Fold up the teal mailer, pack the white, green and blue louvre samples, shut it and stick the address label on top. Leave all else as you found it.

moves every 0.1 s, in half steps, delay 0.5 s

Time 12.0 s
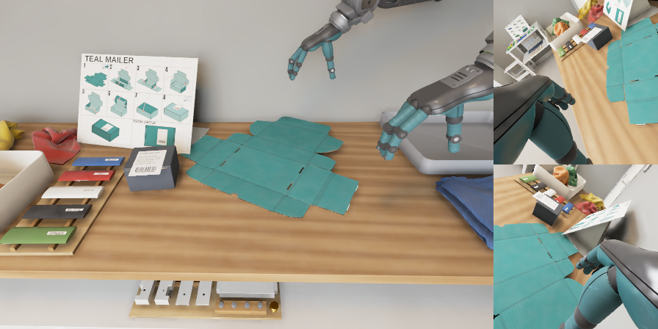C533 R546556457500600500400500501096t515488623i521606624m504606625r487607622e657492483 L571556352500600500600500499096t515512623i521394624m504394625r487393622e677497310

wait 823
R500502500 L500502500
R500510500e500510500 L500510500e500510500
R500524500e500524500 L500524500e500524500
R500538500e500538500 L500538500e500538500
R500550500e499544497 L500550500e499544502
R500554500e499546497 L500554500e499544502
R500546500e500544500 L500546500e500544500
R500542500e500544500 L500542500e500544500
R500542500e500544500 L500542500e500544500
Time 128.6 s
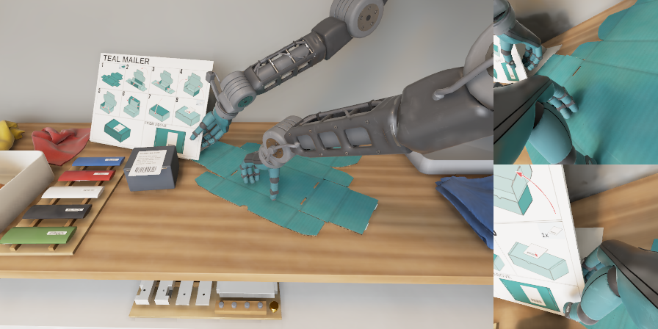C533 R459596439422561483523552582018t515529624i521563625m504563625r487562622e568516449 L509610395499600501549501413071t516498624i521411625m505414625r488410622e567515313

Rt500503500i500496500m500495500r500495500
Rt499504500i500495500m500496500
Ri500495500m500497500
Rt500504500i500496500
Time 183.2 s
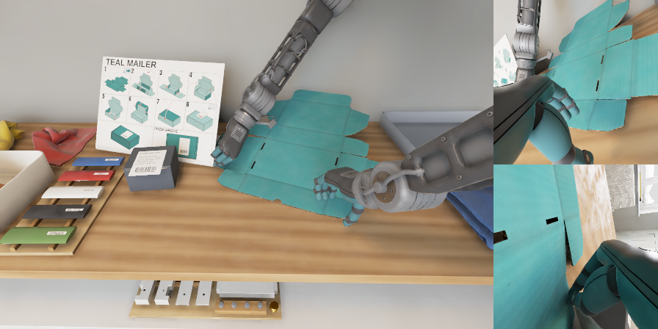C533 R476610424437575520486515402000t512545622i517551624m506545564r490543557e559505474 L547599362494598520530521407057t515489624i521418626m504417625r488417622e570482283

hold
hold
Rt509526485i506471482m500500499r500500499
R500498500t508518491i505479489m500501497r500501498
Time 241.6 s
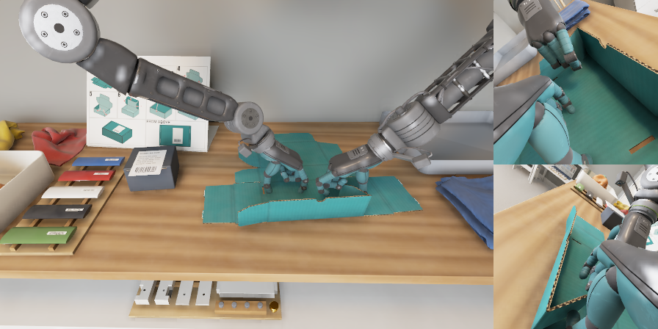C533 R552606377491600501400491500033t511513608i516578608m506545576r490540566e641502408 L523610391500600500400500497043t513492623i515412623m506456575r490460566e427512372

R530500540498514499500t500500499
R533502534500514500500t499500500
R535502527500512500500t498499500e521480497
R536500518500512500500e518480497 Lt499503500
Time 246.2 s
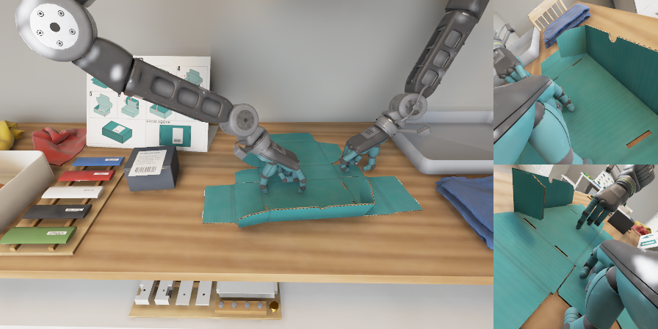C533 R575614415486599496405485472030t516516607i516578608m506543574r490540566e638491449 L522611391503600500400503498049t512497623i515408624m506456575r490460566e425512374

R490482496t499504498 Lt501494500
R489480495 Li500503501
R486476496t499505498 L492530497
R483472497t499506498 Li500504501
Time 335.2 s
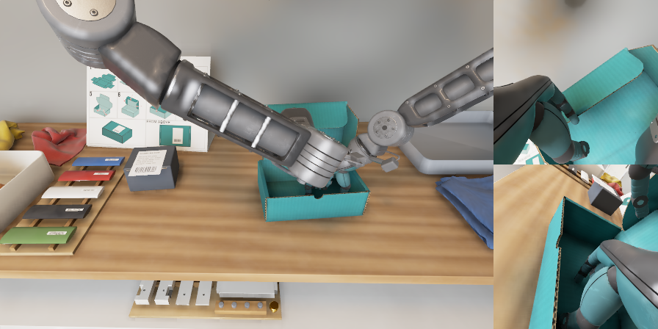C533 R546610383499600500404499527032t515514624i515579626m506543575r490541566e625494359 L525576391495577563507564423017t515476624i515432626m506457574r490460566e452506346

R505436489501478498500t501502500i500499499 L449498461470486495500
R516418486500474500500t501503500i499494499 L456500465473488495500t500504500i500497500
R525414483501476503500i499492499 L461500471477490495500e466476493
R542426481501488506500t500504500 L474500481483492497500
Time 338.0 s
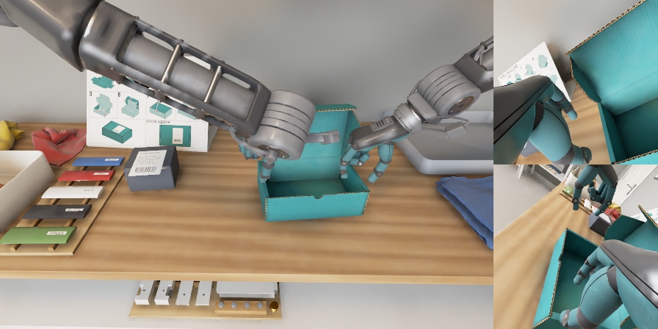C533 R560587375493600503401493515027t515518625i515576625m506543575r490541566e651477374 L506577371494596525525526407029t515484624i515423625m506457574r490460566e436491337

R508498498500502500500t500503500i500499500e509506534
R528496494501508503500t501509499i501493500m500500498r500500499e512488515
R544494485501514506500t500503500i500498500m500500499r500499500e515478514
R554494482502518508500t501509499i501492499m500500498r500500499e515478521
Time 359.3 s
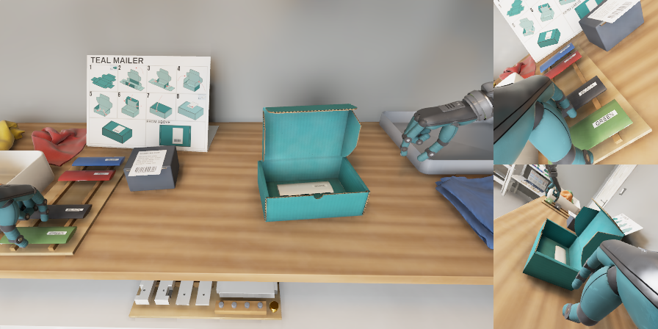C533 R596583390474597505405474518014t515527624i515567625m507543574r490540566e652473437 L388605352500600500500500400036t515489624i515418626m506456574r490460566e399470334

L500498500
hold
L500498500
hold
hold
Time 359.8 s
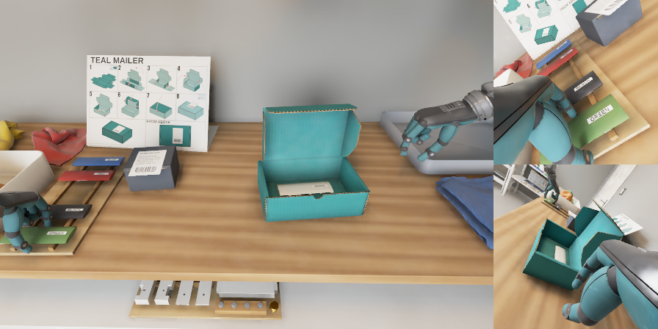C533 R596583390474597505405474518014t515527624i515567625m507543574r490540566e652473437 L388608352500600500500500400036t515489624i515418626m506456574r490460566e401472334

hold
Lt500495500i501505500
hold
Lt500495500i500505500
Lt500496500i500505500
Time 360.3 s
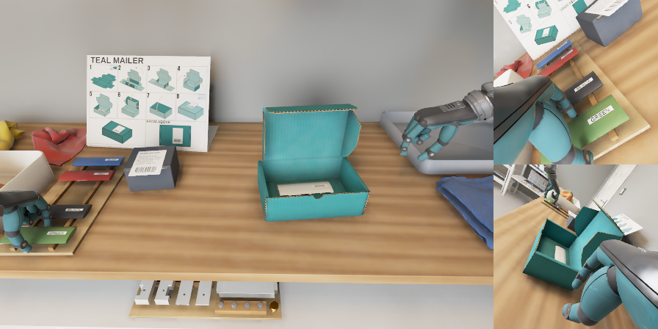C533 R596583390474597505405474518014t515527624i515567625m507543574r490540566e652473437 L388607352500600500500500400036t515489624i515418626m506456574r490460566e400472334

Lt500496500i500505500
Lt500501500i500501500
Lt500497499i500504499m500500499
Lt500495499i500506499m500500497r500500497
Lt500493499
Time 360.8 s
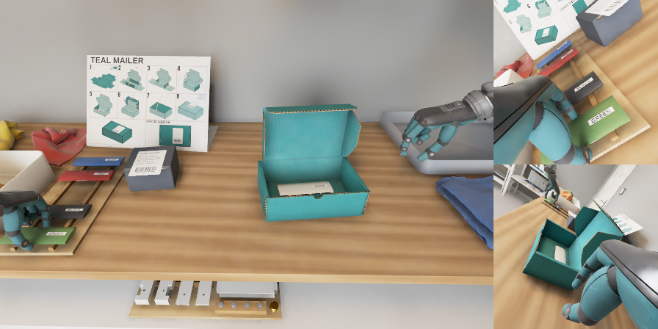C533 R596583390474597505405474518014t515527624i515567625m507543574r490540566e652473437 L388607352500600500500500400028t515483624i515424626m506456574r490460566e400472334

Lm500500497r500500497
Lm500500497r500500497
Li501506499m500500497
Lm500500497r500499498
L500490500
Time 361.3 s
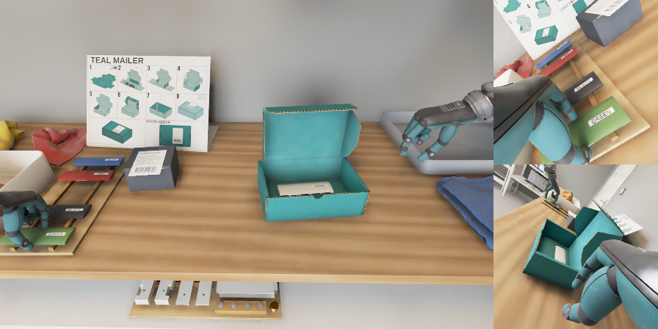C533 R596583390474597505405474518014t515527624i515567625m507543574r490540566e652473437 L388607352500600500500500400027t515483624i515426625m506456572r490460563e400472334

L500476500
L504456500m500500499r500499499
L514438500
L534430502
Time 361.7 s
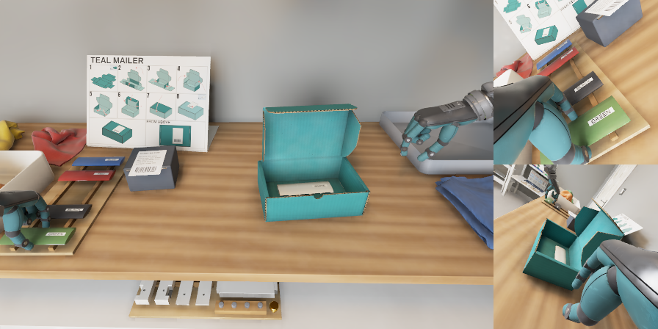C533 R596583390474597505405474518014t515527624i515567625m507543574r490540566e652473437 L388607352500600500500500400027t515483624i515426625m506456568r490459560e400472334

L555428506501496498500
L576442510501492498500
L594462511501490498500
L605482516502488501500
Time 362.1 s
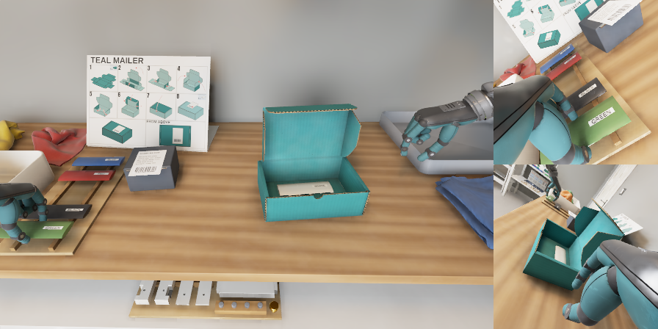C533 R596583390474597505405474518014t515527624i515567625m507543574r490540566e652473437 L390599352500600500500500400027t515483624i515426625m506456567r490458559e396463336

L607492517502488501500
L606498519503488499500
L607498517503486499500
L609498518503486499500
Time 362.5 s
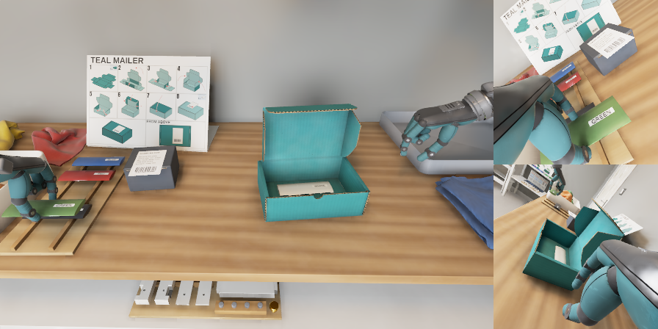C533 R596583390474597505405474518014t515527624i515567625m507543574r490540566e652473437 L404587354500600501505501400027t515483624i515426625m506456566r490458559e391452341

L609498518503486499500
L608498520503486499500
L606498519500488500500
L606498519500488500500
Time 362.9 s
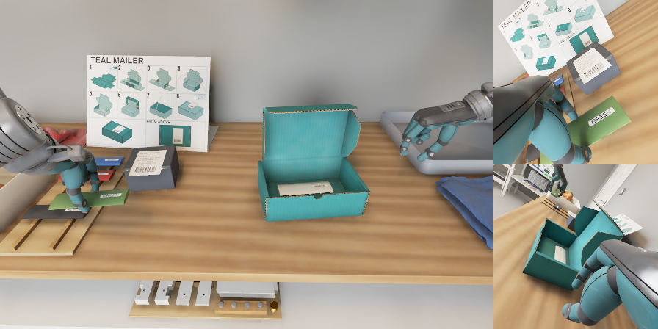C533 R596583390474597505405474518014t515527624i515567625m507543574r490540566e652473437 L427585357499600502515502401027t515483624i515426625m506456566r490458559e394456337

L607498517503486499500e560556460
L609498518503486499500
L608500520502488501500
L606500519502490501500
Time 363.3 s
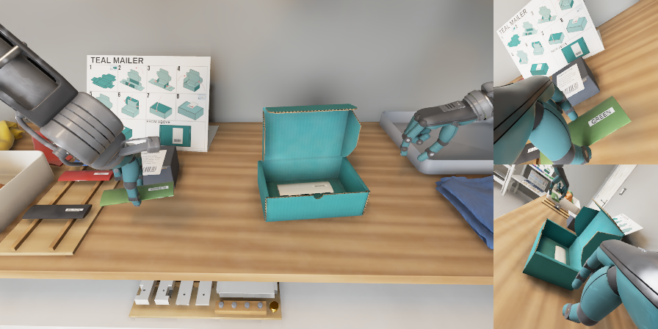C533 R596583390474597505405474518014t515527624i515567625m507543574r490540566e652473437 L450585361499600503524503403027t515483624i515426625m506456566r490458559e402465328

L607500517503492499500
L607500517501498498500
L607502517503504499500
L605506516503510499500
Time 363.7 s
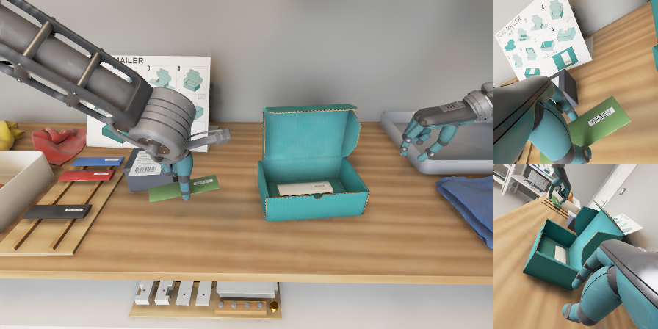C533 R596583390474597505405474518014t515527624i515567625m507543574r490540566e652473437 L472585365498600504534504406027t515483624i515426625m506456566r490458559e416477319

L605508516503516499500
L604508518502520501500e566540511
L607508517502522501500
L603508517503522499500
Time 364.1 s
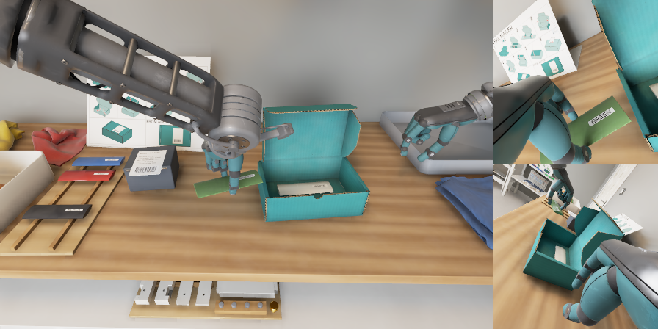C533 R596583390474597505405474518014t515527624i515567625m507543574r490540566e652473437 L495585369498600505536506407027t515483624i515426625m506456566r490458559e434487314

L598508514501522498500
L580506512501518498500
L562504510501514498500
L537504504500510500500
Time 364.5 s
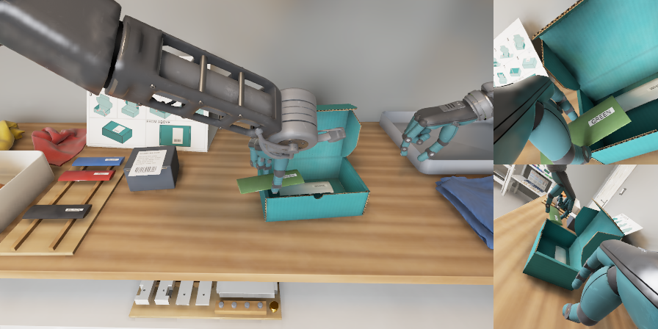C533 R596583390474597505405474518014t515527624i515567625m507543574r490540566e652473437 L517587372498600507523508403027t515483624i515426625m506456566r490458559e450495315

L518502502
hold
Lt501494500
hold
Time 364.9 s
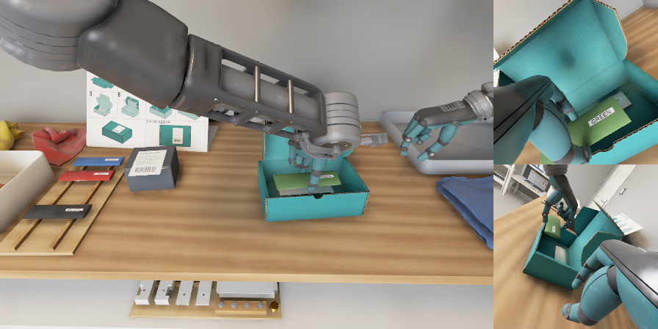C533 R596583390474597505405474518014t515527624i515567625m507543574r490540566e652473437 L535588375499600509510509401027t515483624i515426625m506456566r490458559e461500318

L499502509
L501510524
L500522538496500500500
L499536539487500499500e517522522
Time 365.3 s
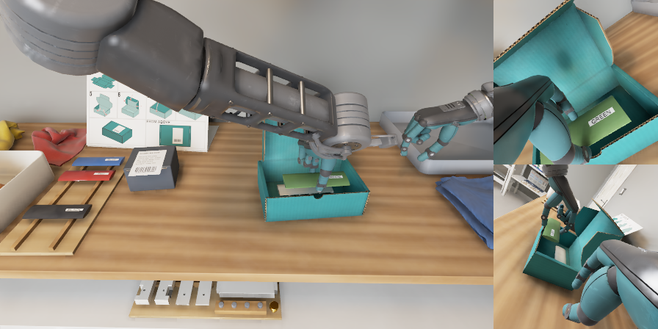C533 R596583390474597505405474518014t515527624i515567625m507543574r490540566e652473437 L537588375499600509508509401027t515483624i515426625m506456566r490458559e462500318

L500548531478500498500e520522524
L501556517473500498500
L500558504478500498500
L500554496
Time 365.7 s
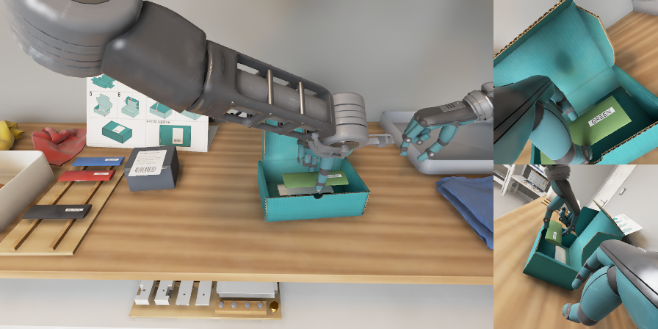C533 R596583390474597505405474518014t515527624i515567625m507543574r490540566e652473437 L537591379500600507508507401027t516483624i515426625m506456566r490458559e464502320

L499544494
L499530497
L500518500
hold
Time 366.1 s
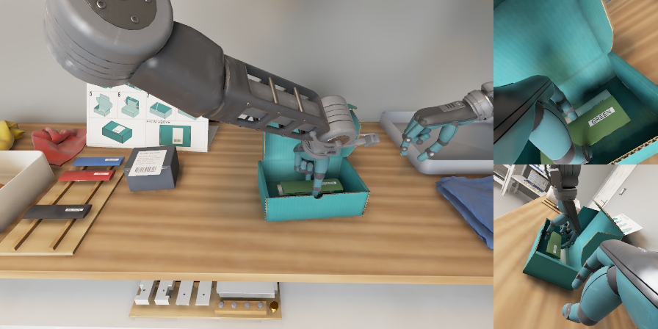C533 R596583390474597505405474518014t515527624i515567625m507543574r490540566e652473437 L537602383501600491508491401027t516483625i515426625m506456566r490458559e468506325

Lt500497500i500503500
Lt500499500i500499500
Lt500502500i500498500
Lt500504500i500495500
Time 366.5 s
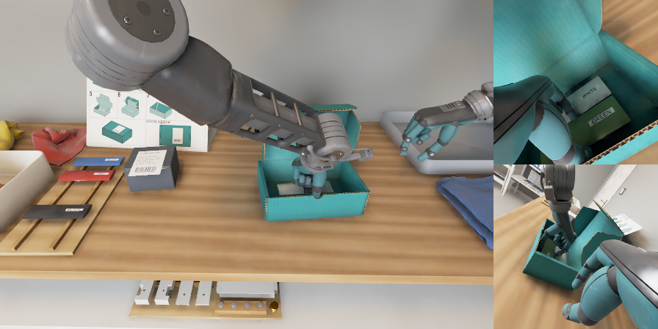C533 R596583390474597505405474518014t515527624i515567625m507543574r490540566e652473437 L537609382501600490508490401027t516483625i515426625m506456566r490458559e470508328

Lt500504500
Li500496500
Li500497500
Li500497500
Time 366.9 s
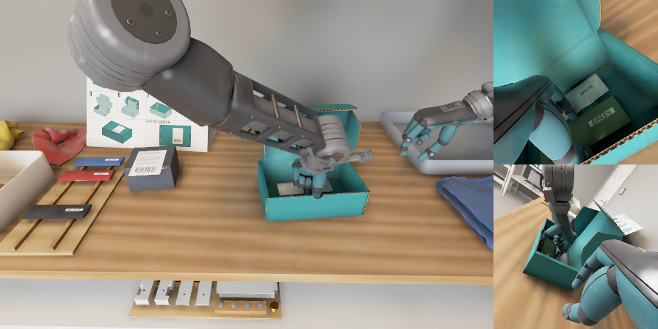C533 R596583390474597505405474518014t515527624i515567625m507543574r490540566e652473437 L537609382501600490508490401028t515484625i515425625m506456566r490458559e470508328

hold
hold
Li500498500
hold
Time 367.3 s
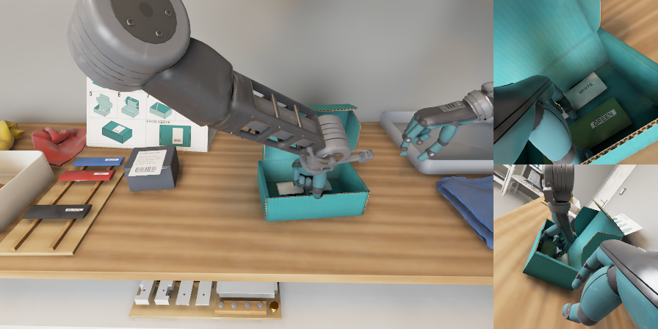C533 R596583390474597505405474518014t515527624i515567625m507543574r490540566e652473437 L537609382501600490508490401034t515488625i515422625m506456566r490458559e470508328

hold
L499478502
L500456504
L500436500509500501500m500500502r500501502
L500430496521500501500m500500505r500501504
L495432478527500502500m500500506r500501505
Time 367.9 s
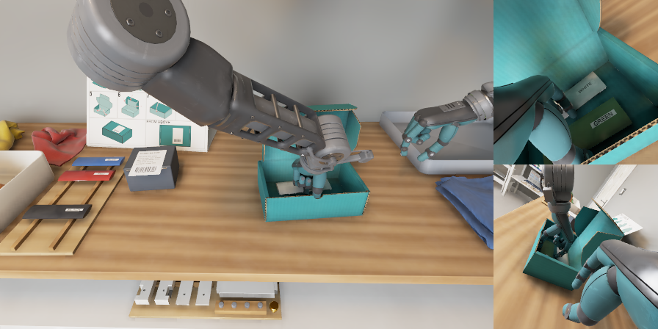C533 R596583390474597505405474518014t515527624i515567625m507543574r490540566e652473437 L537609382501600490508490401035t515488625i515420625m506456566r490458559e470508328

L485442463524498503500m500500505r500501504
L466454446515494502500t500499500r500501503e450472474
L441464440506490501500t499500500m500500502
L415476454500484500500
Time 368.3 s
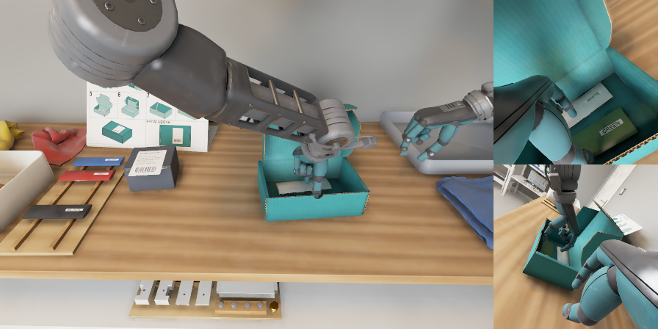C533 R596583390474597505405474518014t515527624i515567625m507543574r490540566e652473437 L537597382501600497508497400035t515488625i515419625m506456568r490459561e466504323

L398484474498478499500t500501500i500499500
L391488489498474499500
L390488491497474501500
L392488496497478501500
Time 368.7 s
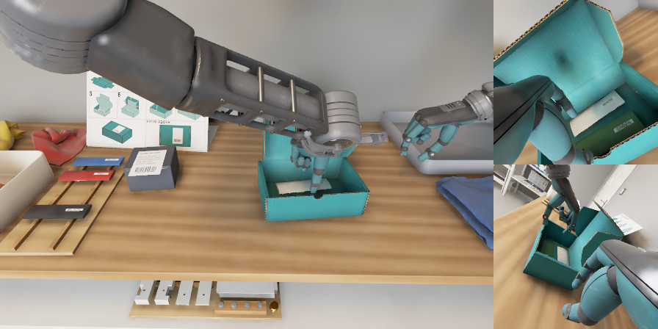C533 R596583390474597505405474518014t515527624i515567625m507543574r490540566e652473437 L530587373499600508512508401035t515488625i515419625m506456574r490460566e456498317

L392490503499482502500e426468506
L392492515499488502500
L394494526
L399496538497502501500
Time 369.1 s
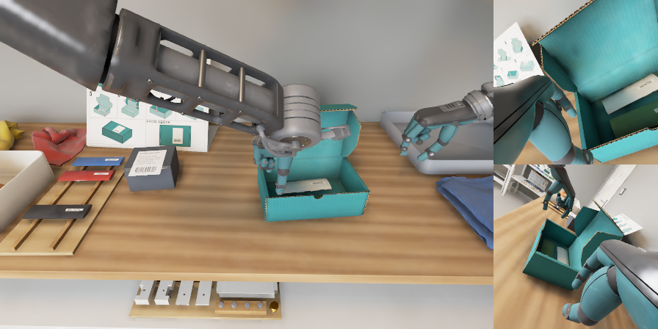C533 R596583390474597505405474518014t515527624i515567625m507543574r490540566e652473437 L508584369499600506529506404036t515488625i515418625m506456574r490460566e442490313

L402498548497506501500
L403498553498510499500
L405498554498512499500
L404498556500512500500
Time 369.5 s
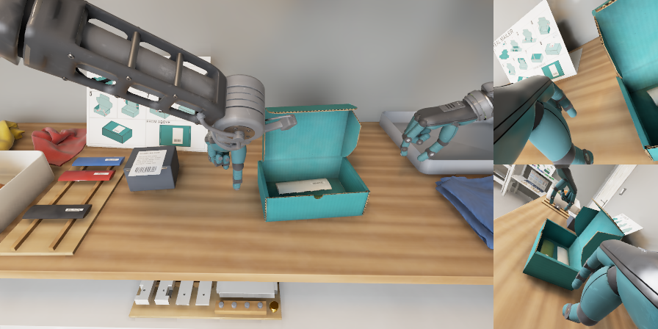C533 R596583390474597505405474518014t515527624i515567625m507543574r490540566e652473437 L485582372498600505537505407036t515488625i515418625m506456574r490460566e426483316

L404500556500512500500
L404500556497512501500
L404498556497512501500
L404498556500512500500
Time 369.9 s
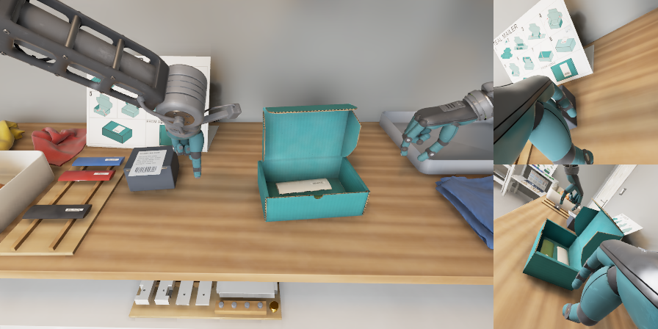C533 R596583390474597505405474518014t515527624i515567625m507543574r490540566e652473437 L465581382499600503531503405036t515488625i515418625m506456574r490460566e410476324

L403498553500512500500
L405498554498512499500
L404498556498512499500
L404500556498512499500
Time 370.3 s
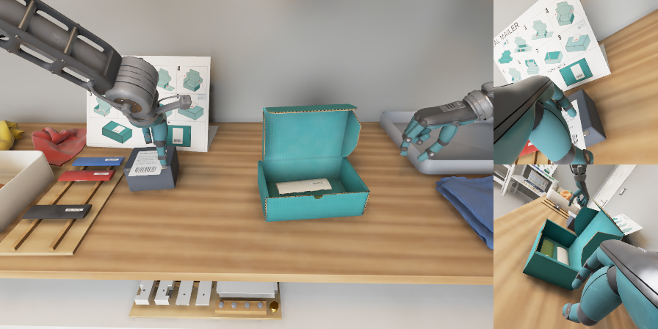C533 R596583390474597505405474518014t515527624i515567625m507543574r490540566e652473437 L444581394499600502523502403036t515488625i515418625m506456574r490460566e399467333

L405500554499512502500
L405500554499512502500
L406504552498512499500
L409518547498510499500
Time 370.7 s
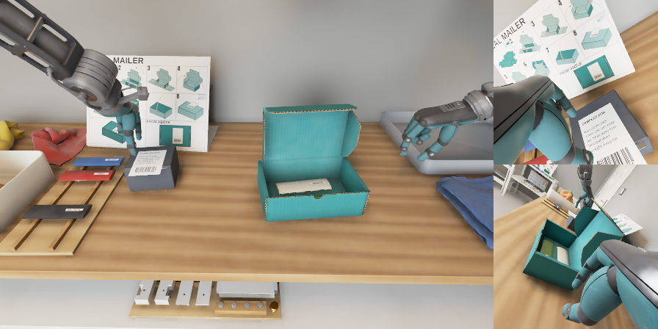C533 R596583390474597505405474518014t515527624i515567625m507543574r490540566e652473437 L424581406500600502514502401036t515488625i515418625m506456574r490460566e392460341

L418536541500508500500
L438558528
L456574515500502500500
L472572504
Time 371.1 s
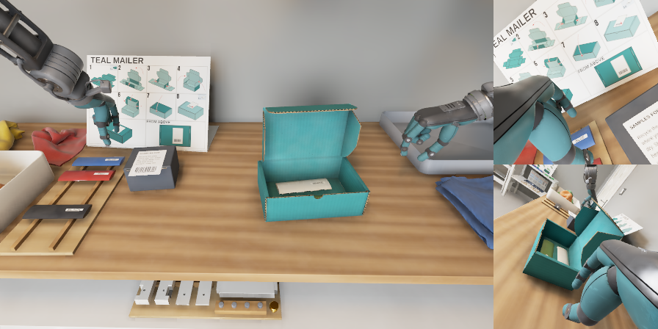C533 R596583390474597505405474518014t515527624i515567625m507543574r490540566e652473437 L404581417500600500505500400036t515488625i515418625m506456574r490460566e391459344

L481556500
L488530500
L497512498
hold
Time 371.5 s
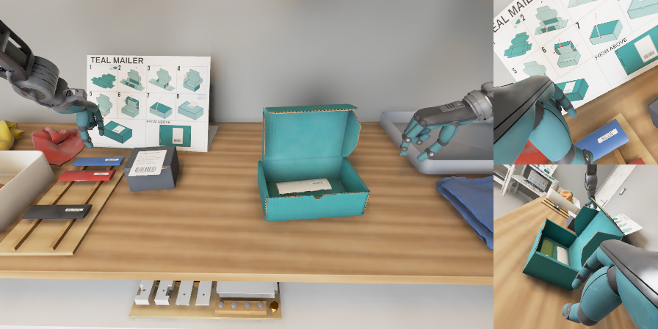C533 R596583390474597505405474518014t515527624i515567625m507543574r490540566e652473437 L390592424501600500501500400036t515488625i515418625m506456574r490460566e393471347

hold
L502516501
L499530502
L502534501
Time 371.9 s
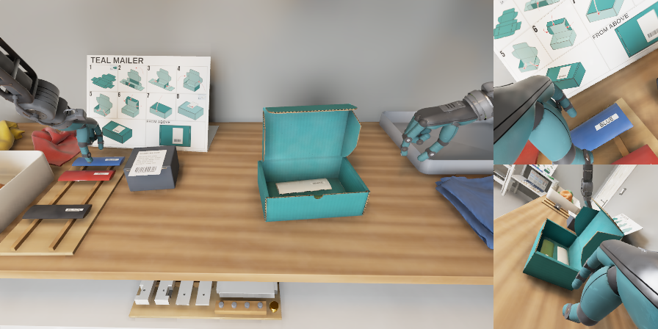C533 R596583390474597505405474518014t515527624i515567625m507543574r490540566e652473437 L388600424501600500500500400036t515488625i515418625m506456574r490460566e396479349

L500528500
L500516500
L500506500
L500500500
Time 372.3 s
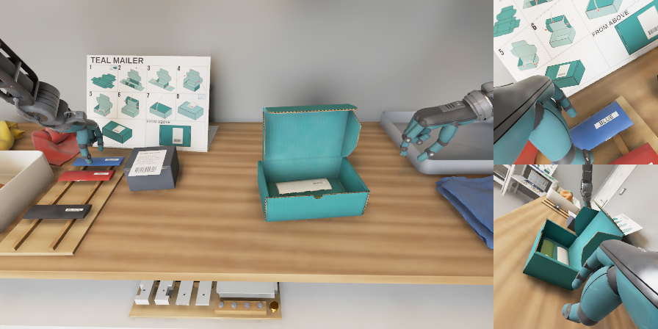C533 R596583390474597505405474518014t515527624i515567625m507543574r490540566e652473437 L388603424500600500501500400036t515488625i515418625m506456574r490460566e397482349

hold
Lt500494500i500505500
Lt500490500
Lt500495500i500505500
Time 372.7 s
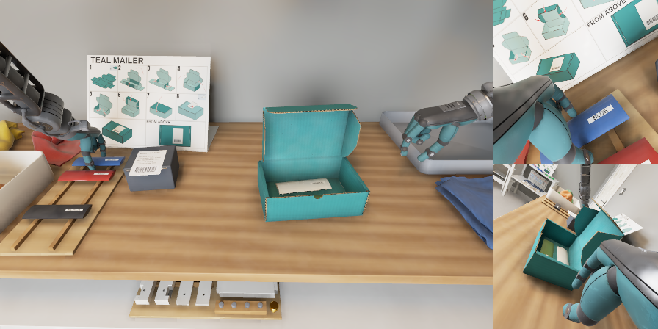C533 R596583390474597505405474518014t515527624i515567625m507543574r490540566e652473437 L388607424500600500501500400036t515488625i515418625m506456574r490460566e399486350

Lt500496499i500505500
Lt500500499i500501500
Lt500494499i500505500m500500498r500499498
Lm500500497r500500497
Lm500500497
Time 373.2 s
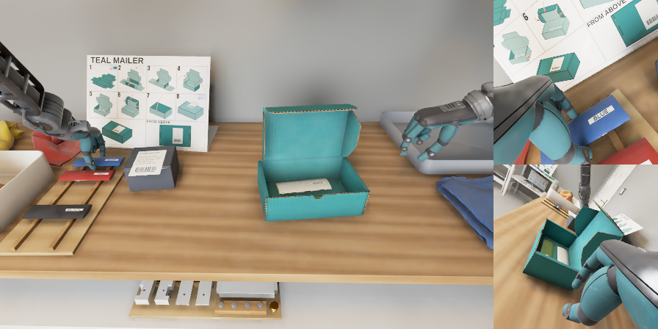C533 R596583390474597505405474518014t515527624i515567625m507543574r490540566e652473437 L388607424500600500501500400027t515482625i515422625m506456574r490460566e399486350

Lt501494499i501506499m500500497r500500497
Lt500494499m500500497r500500497
Lm500500497
L500498500m500500497r500499498
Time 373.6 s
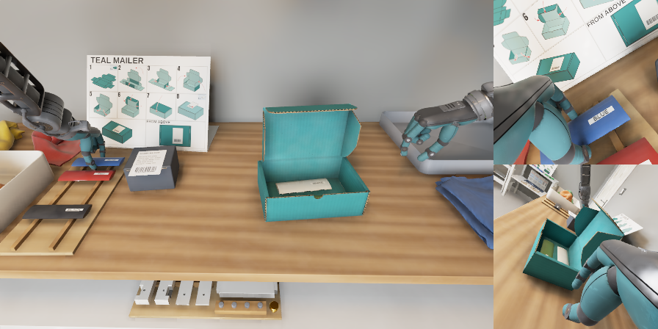C533 R596583390474597505405474518014t515527624i515567625m507543574r490540566e652473437 L388607424500600500501500400026t515481624i515423625m506456573r490460564e399486350

L500484500
L503466499
L507446500
L520434498500498500500
